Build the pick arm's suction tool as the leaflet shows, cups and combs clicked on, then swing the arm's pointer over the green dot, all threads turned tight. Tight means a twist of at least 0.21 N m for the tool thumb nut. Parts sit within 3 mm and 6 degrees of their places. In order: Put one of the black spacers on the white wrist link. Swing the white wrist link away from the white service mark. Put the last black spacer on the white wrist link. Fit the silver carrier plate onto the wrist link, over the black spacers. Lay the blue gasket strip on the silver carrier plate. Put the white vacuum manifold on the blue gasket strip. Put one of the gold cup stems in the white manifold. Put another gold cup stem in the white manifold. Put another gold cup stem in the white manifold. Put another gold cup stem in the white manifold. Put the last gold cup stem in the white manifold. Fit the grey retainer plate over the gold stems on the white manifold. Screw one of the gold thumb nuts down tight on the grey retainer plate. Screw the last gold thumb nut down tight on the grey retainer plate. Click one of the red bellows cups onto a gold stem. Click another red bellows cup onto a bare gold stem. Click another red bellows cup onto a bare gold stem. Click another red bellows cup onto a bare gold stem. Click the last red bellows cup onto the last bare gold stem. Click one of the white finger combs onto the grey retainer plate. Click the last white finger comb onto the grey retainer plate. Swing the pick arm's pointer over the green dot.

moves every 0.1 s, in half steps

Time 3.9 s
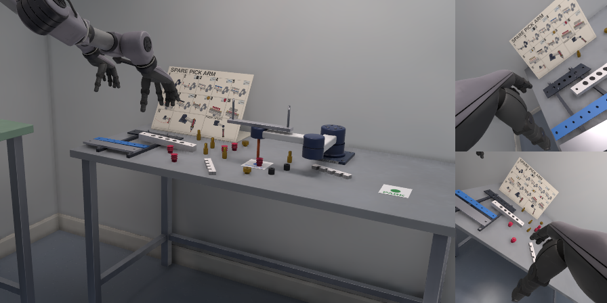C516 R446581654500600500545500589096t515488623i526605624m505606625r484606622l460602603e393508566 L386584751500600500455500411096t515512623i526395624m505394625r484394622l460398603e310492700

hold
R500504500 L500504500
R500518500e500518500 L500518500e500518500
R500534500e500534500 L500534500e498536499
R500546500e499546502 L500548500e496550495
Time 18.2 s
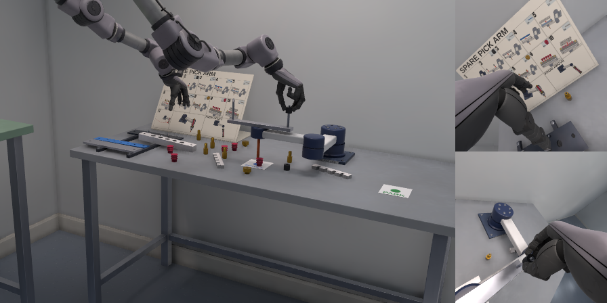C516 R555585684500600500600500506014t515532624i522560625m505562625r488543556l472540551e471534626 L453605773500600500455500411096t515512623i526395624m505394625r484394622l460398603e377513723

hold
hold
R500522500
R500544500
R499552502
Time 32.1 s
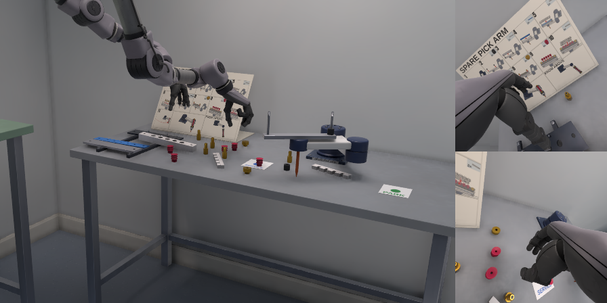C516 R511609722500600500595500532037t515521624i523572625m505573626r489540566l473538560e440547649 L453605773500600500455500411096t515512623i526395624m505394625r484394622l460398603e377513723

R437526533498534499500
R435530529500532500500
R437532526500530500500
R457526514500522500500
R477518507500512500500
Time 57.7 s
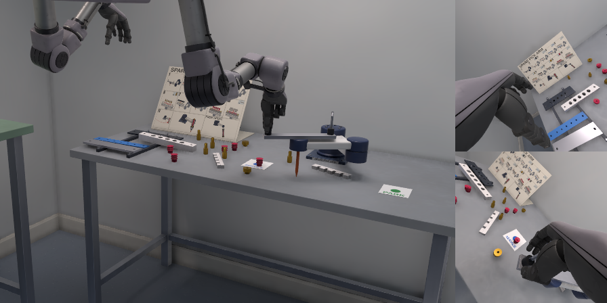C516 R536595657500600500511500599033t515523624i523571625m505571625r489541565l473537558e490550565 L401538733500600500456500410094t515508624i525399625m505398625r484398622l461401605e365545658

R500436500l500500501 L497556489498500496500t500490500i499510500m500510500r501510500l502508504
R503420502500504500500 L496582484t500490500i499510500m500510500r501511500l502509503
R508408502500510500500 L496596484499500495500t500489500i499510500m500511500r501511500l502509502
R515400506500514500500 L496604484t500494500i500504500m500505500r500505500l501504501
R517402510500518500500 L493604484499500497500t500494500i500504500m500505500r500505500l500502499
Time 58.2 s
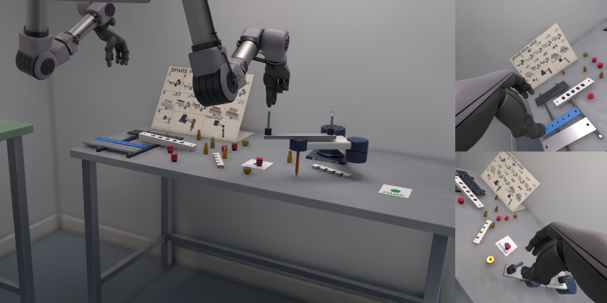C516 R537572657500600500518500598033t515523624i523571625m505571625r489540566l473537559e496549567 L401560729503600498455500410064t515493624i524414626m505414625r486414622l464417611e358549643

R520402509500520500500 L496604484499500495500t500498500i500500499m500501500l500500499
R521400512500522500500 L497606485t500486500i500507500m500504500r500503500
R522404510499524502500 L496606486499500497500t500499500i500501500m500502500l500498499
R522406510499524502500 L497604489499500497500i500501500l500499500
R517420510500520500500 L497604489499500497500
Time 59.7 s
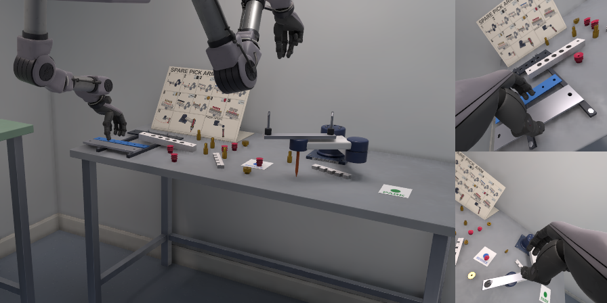C516 R545538661500600501545499589033t515523624i523571625m505571625r489540566l473537559e508544586 L399624722509600496455500411057t515489624i524417625m505417625r486417622l464417609e363551629

hold
hold
hold
L500512500
L501526503498498499500
L501534503
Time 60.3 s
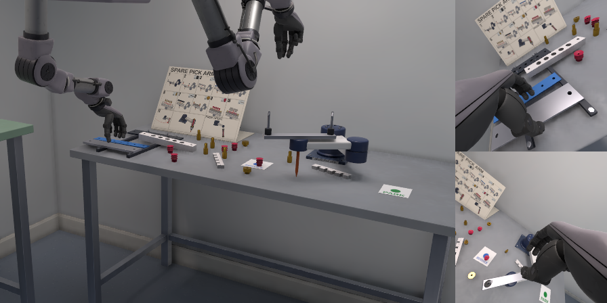C516 R545538661500600501545499589033t515523624i523571625m505571625r489540566l473537559e508544586 L399626723509599496455500411057t515489624i524417625m505417625r486417622l464417609e364551630

L501536503
L500530500
L500520500
L500512500
L500506500
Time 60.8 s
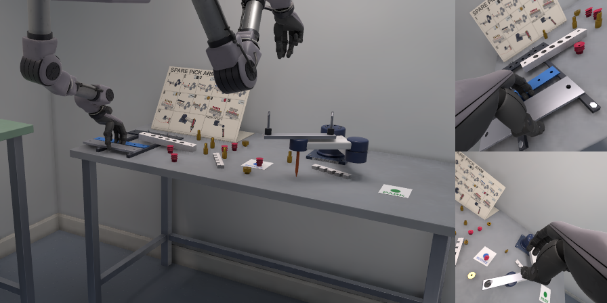C516 R545538661500600501545499589033t515523624i523571625m505571625r489540566l473537559e508544586 L399634723509599495456500410057t515489624i524417625m505417625r486417622l464417609e366551633

L501502498499500502500
hold
L502500501
Lt500498500i500502500m500502500r500502500l500502500
Lt500495500i499505500m500505500r500505500l501505500
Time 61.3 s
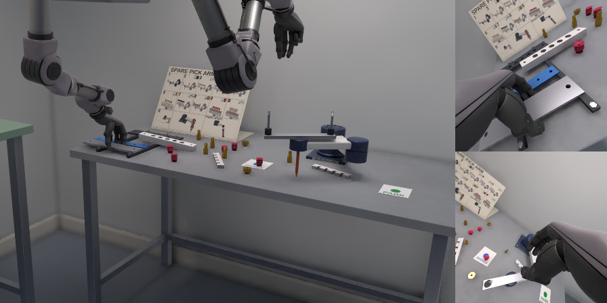C516 R545538661500600501545499589033t515523624i523571625m505571625r489540566l473537559e508544586 L399634723509599495456499410057t515489624i524417625m505417625r486417622l464417609e366551633

Lt500491500i499509500r501508500
Lt500495500i500505500m500505500r500505500l501505500
Lt500501500i500500501m500501500r500505500l501505500
Lt501484497i500507499m500503499r500502500
Lt502467492i499516497m500507498r500504499
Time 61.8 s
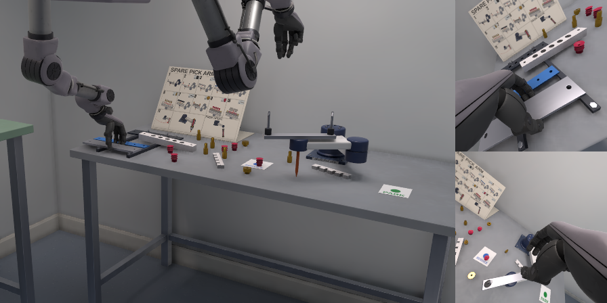C516 R545538661500600501545499589033t515523624i523571625m505571625r489540566l473537559e508544586 L399634723509599495456499410047t515485624i523423626m505422625r487423622l466425609e366551633

Lt504456485i498522494m500511497r500506499l500501500
Lt504458485
Lt504457484i498525493m500514496l501503500
Lt504458485i498524494m500514497
Lt504461486i498523494m500513497
Lt503465489i498520496m500511498r500506499
L500498500t503471492i499516497m500509498r500505499
L500488500t502475494i499515497r500504499
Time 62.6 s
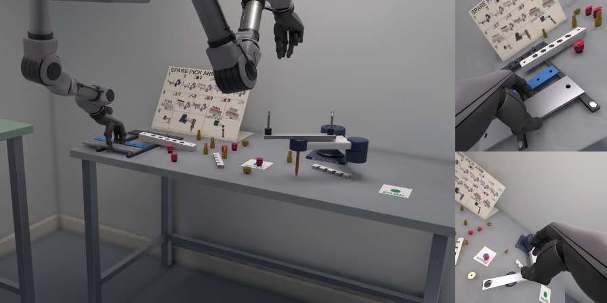C516 R545538661500600501545499589033t515523624i523571625m505571625r489540566l473537559e508544586 L399634723509599494456499410044t515482624i523423626m505423625r487423622l467429609e366551633

L500476500500502500500t502477495i499514498m500508499
L505462503500508500500t502478495m500508498
L512450507500514500500t502478495i499513498m500507498r500503499
L520444509500524500500
L525444508500532500500t502474494i499515497m500508498
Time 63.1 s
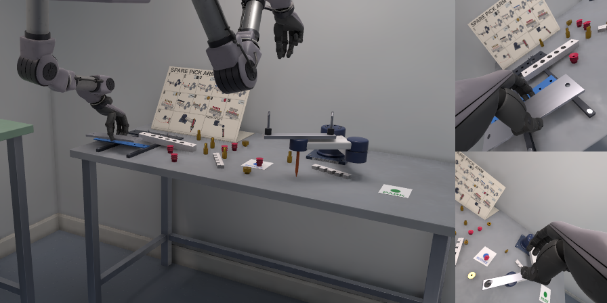C516 R545538661500600501545500589033t515523624i523571625m505571625r489540566l473537559e508544586 L401625723508599494449499414044t515483624i523423626m505423626r487423621l467429609e364551633

L529446510500534500500t502470492i499517497m500510498r500504500
L531448511500536500500t502468491i499518496m500510497
L531450511500536500500
L529450510500536500500r500505499
L529450510498536499500t503469491
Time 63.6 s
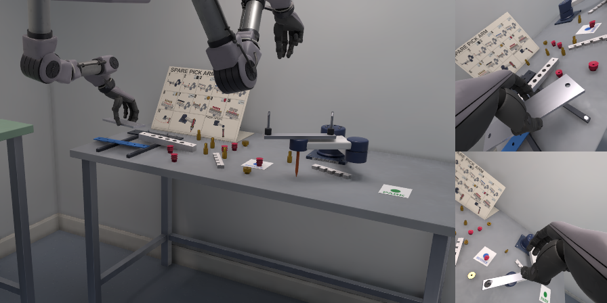C516 R545538661500600501545499589033t515523624i523571625m505571625r489540566l473537559e508544586 L410610726505600492422499437044t515483624i523424626m505423625r487423622l467429609e364550640

L531450511498536499500
L531452511500536500500t503470492i499516497m500509498
L532454509500536500500
L530454508498536499500
L529454510498534499500t503472493i499515497r500504499
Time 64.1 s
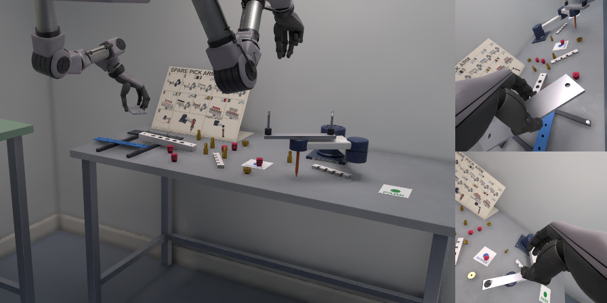C516 R545538661500600501545499589033t515523624i523571625m505571625r489540566l473537559e508544586 L418598728502599490405499467044t515483624i523424626m505423626r487423622l467429609e369548651

L531454511500534500500t503473493
L532456509500536500500m500508498
L532456509500536500500t503474494i499514497r500503500
L529456510500534500500
L530456508500534500500
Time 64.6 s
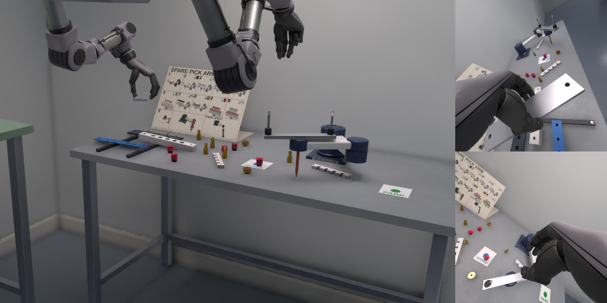C516 R545538661500600501545499589033t515523624i523571625m505571625r489540566l473537559e507544587 L425587730499599490400499497044t516483624i523424625m505423626r487423622l467429609e378543662

L530456508498534499500
L530456508499536502500t502472493i499515497m500509498r500504499
L529458510499534502500
L527464509500528500500t502471492i499516497m500509497
L519472507500522500500
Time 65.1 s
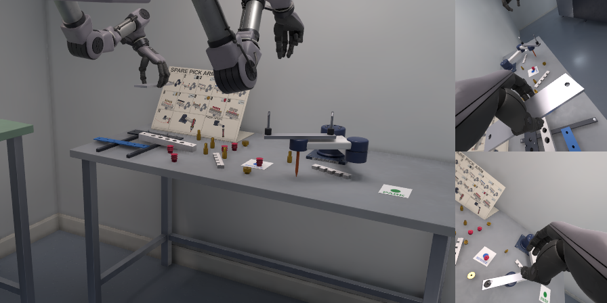C516 R545538661500600501545499589033t515523624i523571625m505571625r489540566l473537559e507544587 L433575733496599490405499531044t516483624i523424625m505423626r487423622l467429609e390535673

L512482503500514500500
L506490501500506500500
L500496500500502500500t502470492i499517497
hold
hold
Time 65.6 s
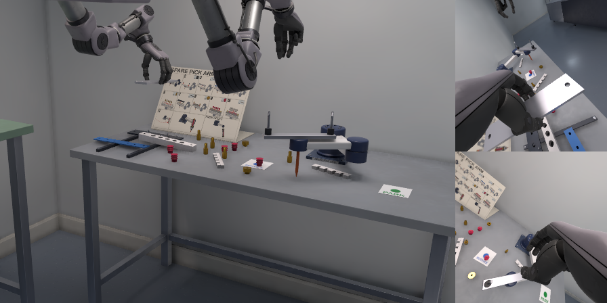C516 R545538661500600501545499589033t515523624i523571625m505571625r489540566l473537559e508544586 L435573733495599490407499538044t515482624i523423625m505423625r487423622l467429609e392533675

hold
B500500498
B501500492
B502501482
B502501472
L502498501 B503501464
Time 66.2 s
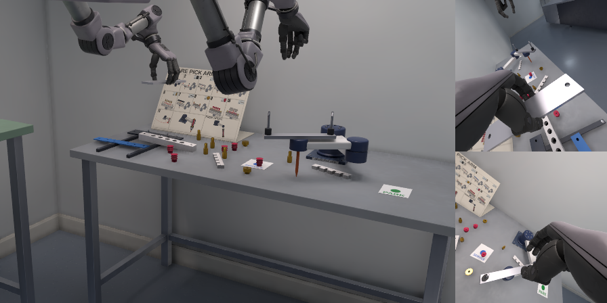C516 R548538656500600501550499587033t515523624i523571625m505571625r489540566l473537559e507544583 L442573733494599490409499542044t515482624i523423626m505423625r487423622l467429609e396533677

B503502456
B504502448
B504502441
R500500500 B505503435
B506503429
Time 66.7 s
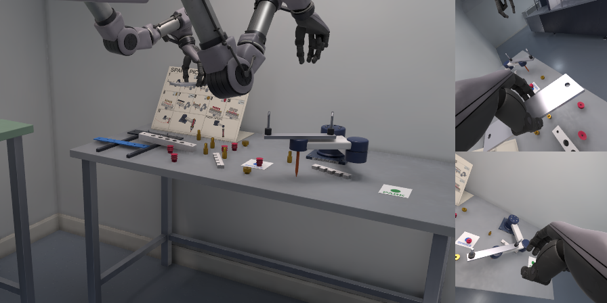C516 R559538630500600501567499575033t515523624i523571625m505571625r489540566l473537559e504544567 L471573728492599492420499560044t515482624i523423626m505423625r487423622l467429609e415533682

B506503427
B506503423
B506503420
B506503417
L502498501501500498500 B506503418
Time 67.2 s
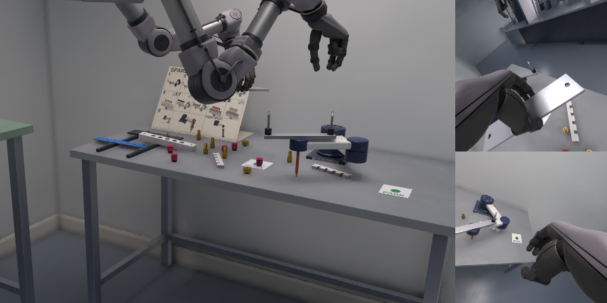C516 R565538587500600501587499549033t515523624i523571625m505571625r489540566l473537559e494544547 L513573708490599495444499583044t515482624i523423626m505423625r487423622l467429609e443533683

L500498500 B506503421
B506503424
B506503427
B506503432
B505502435
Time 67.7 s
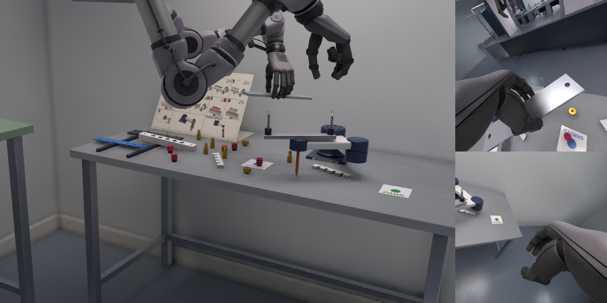C516 R560538553500600501597499525033t515523624i523571625m505571625r489540566l473537559e479544531 L540573683489599497467499594044t515482624i523423626m505423625r487423622l467429609e469533676

Lt503471493i499516497 B504502442
B504502448
B503502456
B503501465
B502501474
